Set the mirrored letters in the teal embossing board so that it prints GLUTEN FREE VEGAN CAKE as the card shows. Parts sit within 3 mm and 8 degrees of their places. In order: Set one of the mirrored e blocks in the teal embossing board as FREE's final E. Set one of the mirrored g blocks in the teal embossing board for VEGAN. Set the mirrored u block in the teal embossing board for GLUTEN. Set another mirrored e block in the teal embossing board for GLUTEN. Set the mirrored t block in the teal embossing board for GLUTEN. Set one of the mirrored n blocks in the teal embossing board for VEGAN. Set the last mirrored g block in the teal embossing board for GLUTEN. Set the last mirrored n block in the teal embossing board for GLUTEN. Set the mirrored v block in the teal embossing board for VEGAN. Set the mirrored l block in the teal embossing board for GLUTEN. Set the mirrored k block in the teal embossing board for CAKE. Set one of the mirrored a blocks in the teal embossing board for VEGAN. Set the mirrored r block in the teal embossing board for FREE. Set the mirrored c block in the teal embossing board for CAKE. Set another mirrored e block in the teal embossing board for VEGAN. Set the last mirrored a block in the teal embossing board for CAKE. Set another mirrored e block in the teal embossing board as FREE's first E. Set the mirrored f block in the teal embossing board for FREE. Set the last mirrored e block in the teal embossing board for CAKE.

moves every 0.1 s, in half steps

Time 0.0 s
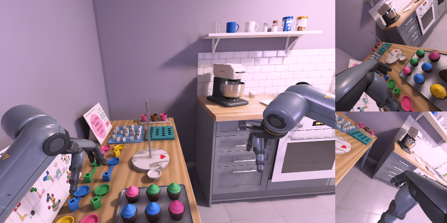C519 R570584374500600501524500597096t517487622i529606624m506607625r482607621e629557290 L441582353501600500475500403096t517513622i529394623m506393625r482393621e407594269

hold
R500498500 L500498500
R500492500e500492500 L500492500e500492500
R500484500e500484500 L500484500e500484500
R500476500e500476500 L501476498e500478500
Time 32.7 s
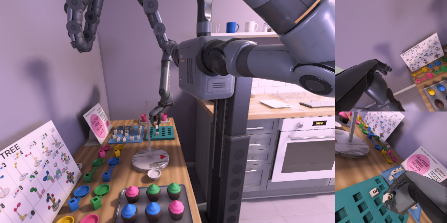C519 R474620532499600500407499462006t517530623i525561624m506545564r486543557e501488574 L484497321500600501597500524096t517513622i529394623m506393625r482393621e574509330

R542500508501570498500
R541502506500570500500
R537504504500560500500
R528504505502548501500e514536508
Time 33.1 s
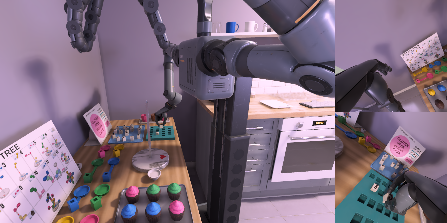C519 R482620534499600500400500506006t517530623i525561624m506545564r486543557e502494575 L484497321500600501597500524096t517513622i529394623m506393625r482393621e574509330

R518510503502532501500e514532508
R513518501500520500500
R503524499
R502528501500502500500
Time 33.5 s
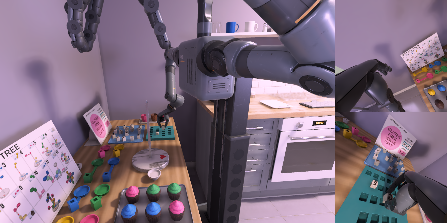C519 R486623534499600500404499528006t517530623i525561624m506545564r486543557e504501576 L484497321500600501597500524096t517513622i529394623m506393625r482393621e574509330

R500520500
Rt501511497i499490497
R500500500
hold
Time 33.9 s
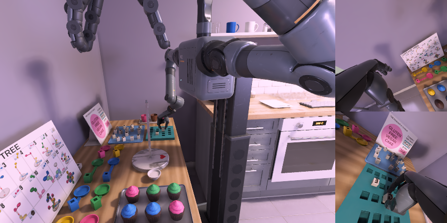C519 R486626534499600500404499528006t516531623i525561625m506545564r486543557e505504577 L484497321500600501597500524096t517513622i529394623m506393625r482393621e574509330

hold
R500502500
R500508500500496500500
R500510500
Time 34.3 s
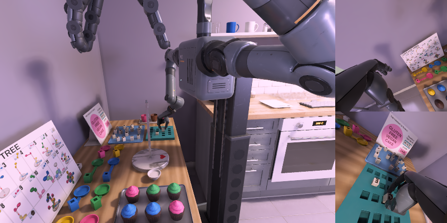C519 R486627534499600500404499526006t516531623i525561625m506545564r486543557e505504577 L484497321500600501597500524096t517513622i529394623m506393625r482393621e574509330

R500510500
R500510500
R500510500
R499508502
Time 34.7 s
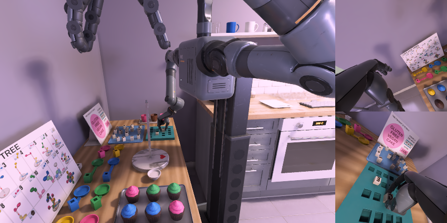C519 R486628534499600500403499526006t516531623i525561625m506545564r486543557e506506577 L484497320500600501597500524096t517513622i529394623m506393625r482393621e574509330

R499504502
hold
hold
Rt503509498i499491497
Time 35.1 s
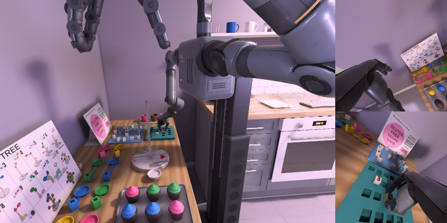C519 R486629534499600500403499526006t516531623i525561625m506545564r486543557e506507577 L484497321500600501597500524096t517513622i529394623m506393625r482393621e574509330

R500502500t501504499i500496499
Rt500499500i500501500
R500502500
Rt500498500i500502500
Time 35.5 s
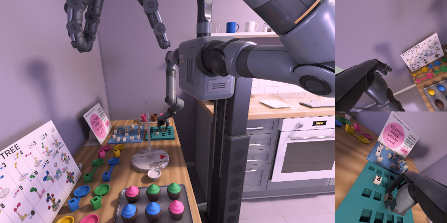C519 R486630534499600500403499526008t516529623i525562625m506545564r486543557e506507577 L484497321500600501597500524096t517513622i529394623m506393625r482393621e574509330

R500498500t500498500i500502500
R500496500t500495500i500505500m500500501
R500494500i500505500m500499505r500499505
R500486500t501496500m500498507r500497506
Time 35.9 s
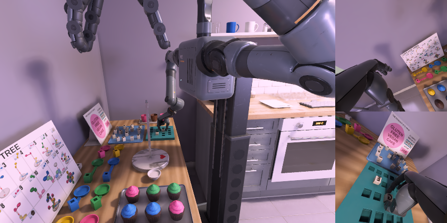C519 R486629534499600500403499526014t516525623i525567625m506545565r487542557e506506577 L484497321500600501597500524096t517513622i529394623m506393625r482393621e574509330

R500476500i500502500m500499508r500498507
R498472499500498500500i500501500m500500506r500499505
R495472502500494500500r500500504
R486480507500480500500m500500502
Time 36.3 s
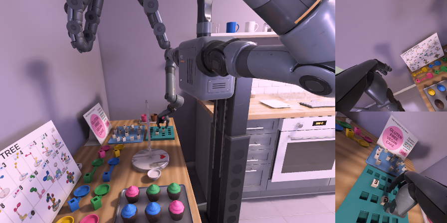C519 R485623534499600501403499524016t517523623i526569625m506544573r487540565e504500576 L484497321500600501597500524096t517513622i529394623m506393625r482393621e574509330

R475488514500466500500
R461496521500450500500m500500501r500500501
R452500523500438500500
R446502526500432500500
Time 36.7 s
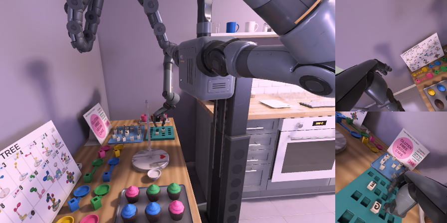C519 R479622538499600501400499496016t517523623i526569625m506543575r487540566e502491575 L484497321500600501597500524096t517513622i529394623m506393625r482393621e574509330

R448500526500432500500
R451500525500436500500
R454500522500442500500
R462500519498448499500
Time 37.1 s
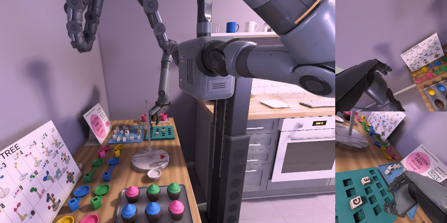C519 R467622544499600501417500445016t517523623i526569625m506544575r487540567e502488574 L484497321500600501597500524096t517513622i529394623m506393625r482393621e574509330

R468500515498456499500
R471500512499462502500
R471498512499464502500
R473498513499462502500
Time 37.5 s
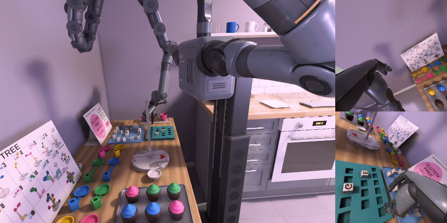C519 R460622547499600501437500423016t517523623i526569625m506544575r487540567e502490574 L484497321500600501597500524096t517513622i529394623m506393625r482393621e574509330

R473500513499460502500
R473500513498460499500
R470500516498454499500
R461502521500444500500
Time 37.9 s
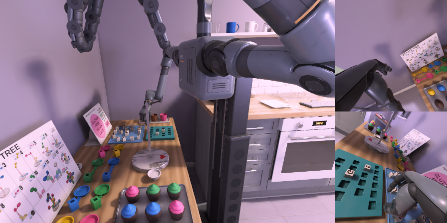C519 R454622550499600501459500409016t517523623i526569625m506544575r487540567e502497575 L484497321500600501597500524096t517513622i529394623m506393625r482393621e574509330

R454502527500434500500
R452502528501430498500
R454504527501434498500e453556483
R460508523501444498500
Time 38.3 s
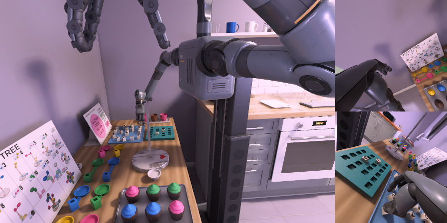C519 R445622555498600501505501400016t517523623i526569625m506544575r487540567e495509574 L484497321500600501597500524096t517513622i529394623m506393625r482393621e574509330

R468510515500458500500
R480512507500472500500
R490510503500486500500
R496504500500494500500
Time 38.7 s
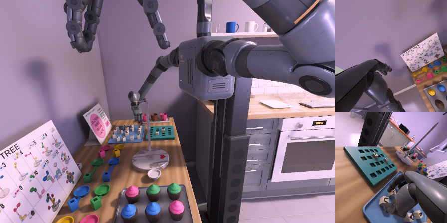C519 R439625558499600500533501406016t517523623i526569625m506544575r487540567e489516570 L484497321500600501597500524096t517513622i529394623m506393625r482393621e574509330

hold
hold
hold
R500514500500504500500t500505500i500495500
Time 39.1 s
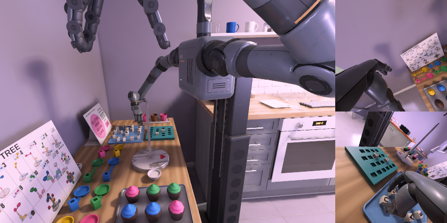C519 R438625558499600501533501406016t517523623i526569625m506544575r487540567e488517570 L484497321500600501597500524096t517513622i529394623m506393625r482393621e574509330

R500526500500506500500
R500528500i500495500
R500520500t500504500i500495500
R501512498t500503500i500495500
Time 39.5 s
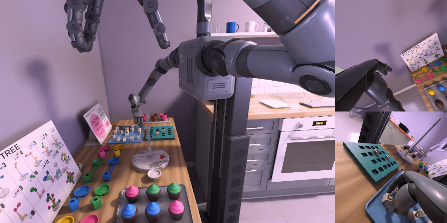C519 R438630558499600500531501405008t517529623i525563625m506544575r487540567e488521569 L484497321500600501597500524096t517513622i529394623m506393625r482393621e574509330

Rt500504500i500495500
R502500501t500502500i500497499
Rt501506498i500493497m500500498r500500498
R500498500t501511497i499489496m500500497r500500497
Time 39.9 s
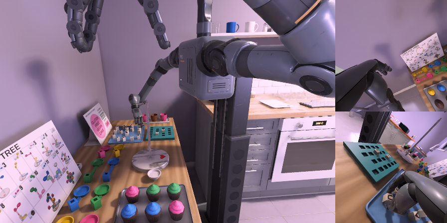C519 R439630558499600501531501405006t516529624i525561625m506544574r487540566e488521569 L484497321500600501597500524096t517513622i529394623m506393625r482393621e574509330

R500494500
R500484500t502512497m500500497r500500497
R500474500i499489496m500500497r500500497
R503464499500502500500m500500497
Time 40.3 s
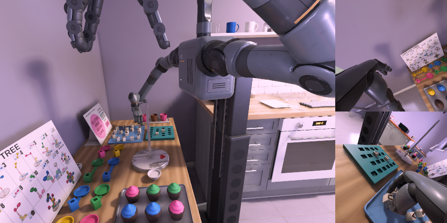C519 R439626558499600501531501405005t516530623i525560625m506544570r487540562e488518570 L484497321500600501597500524096t517513622i529394623m506393625r482393621e574509330

R507458494498506499500m500500497r500500497
R524464478498518499500
R544474460500532500500m500500497r500500497
R571486438499548502500
